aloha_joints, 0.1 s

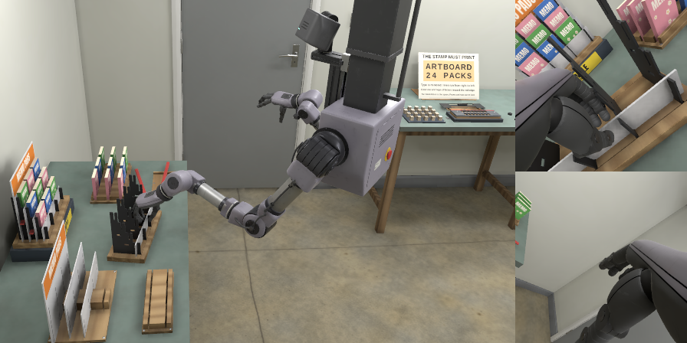R joints 9 26 132 11 -69 0, 537 -354 295, 55 -21 -80, 83 24 51, 96, tips 15 -12 123, 26 105 124, 5 106 125, -16 106 122, -40 102 103. L joints 25 2 80 -17 -65 26, 634 336 76, 11 6 -99, -90 -41 -12, 13, tips 15 -33 124, 22 -61 125, 5 -61 125, -12 -61 122, -31 -63 109. Torso joints 463. Base. Camera -495 1460 1189, 44 -75 -50, -84 -54 6
[0.433, 0.028, 1.398, -0.303, -1.131, 0.447, 0.14, 0.015, -0.033, 0.124, 0.022, -0.061, 0.125, 0.005, -0.061, 0.125, -0.012, -0.061, 0.122, -0.031, -0.063, 0.109, 0.150, 0.449, 2.302, 0.197, -1.200, 0.001, 1.00, 0.015, -0.012, 0.123, 0.026, 0.105, 0.124, 0.005, 0.106, 0.125, -0.016, 0.106, 0.122, -0.040, 0.102, 0.103, 0.463, 0.000, 0.000, 0.000]

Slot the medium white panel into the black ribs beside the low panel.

[0.433, 0.025, 1.440, -0.300, -1.170, 0.434, 0.14, 0.015, -0.033, 0.124, 0.021, -0.061, 0.125, 0.005, -0.061, 0.125, -0.012, -0.061, 0.122, -0.032, -0.063, 0.110, 0.149, 0.450, 2.302, 0.198, -1.199, 0.002, 1.00, 0.015, -0.012, 0.123, 0.026, 0.105, 0.124, 0.005, 0.106, 0.125, -0.016, 0.106, 0.122, -0.040, 0.102, 0.103, 0.463, 0.000, 0.000, 0.000]
